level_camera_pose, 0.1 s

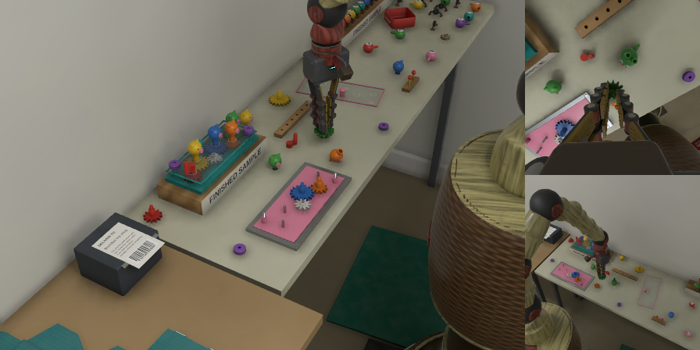R 124 839 1257, 2 100 1, 88 -2 47, 12. Base. Camera 931, -1 62 78, 100 2 0
R531710564502600501588498547012 B500500500

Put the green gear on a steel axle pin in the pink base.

R528711550501600500591499540007
